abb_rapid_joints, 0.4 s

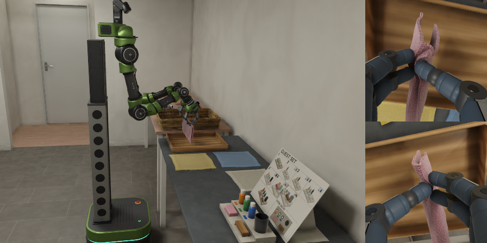R joints -18 5 110 -15 -77 -158, 528 -102 1001, 0 0 -100, -100 9 0, 0, tips 0 -3 142, 12 11 145, -12 11 144. L joints -20 5 110 -16 -77 -157, 527 96 1002, 0 0 -100, 100 9 0, 0, tips 0 -4 141, 12 -21 146, -12 -20 146. Torso joints 748. Base. Camera 68 -2196 1632, 18 94 -28, 98 -18 3
T_ROB_R: MoveAbsJ [-18.0,4.5,109.7,-14.9,-77.0,-158.5], vmax, fine, tool0;
T_ROB_R: g_MoveTo 0.0;
T_ROB_R: Set_thumb [0.0,-3.1,141.5];
T_ROB_R: Set_index [11.5,10.7,145.3];
T_ROB_R: Set_middle [-11.5,11.2,144.4];
T_ROB_L: MoveAbsJ [-19.7,4.9,109.5,-16.1,-77.4,-156.9], vmax, fine, tool0;
T_ROB_L: g_MoveTo 0.0;
T_ROB_L: Set_thumb [0.0,-3.8,141.2];
T_ROB_L: Set_index [11.5,-20.7,145.8];
T_ROB_L: Set_middle [-11.5,-20.2,145.8];
Set_torso [748.4];
Set_base [0.0,0.0,0.0];

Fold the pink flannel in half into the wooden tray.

T_ROB_R: MoveAbsJ [-18.2,4.6,109.6,-15.1,-77.1,-158.3], vmax, fine, tool0;
T_ROB_R: Set_thumb [0.0,8.4,135.1];
T_ROB_R: Set_index [11.5,-2.0,140.0];
T_ROB_R: Set_middle [-11.5,1.1,140.2];
T_ROB_L: MoveAbsJ [-19.5,4.8,109.6,-15.9,-77.4,-157.1], vmax, fine, tool0;
T_ROB_L: Set_thumb [0.0,-15.2,134.7];
T_ROB_L: Set_index [11.5,-6.7,140.8];
T_ROB_L: Set_middle [-11.5,-6.6,141.0];
Set_base [0.0,-0.5,0.0];
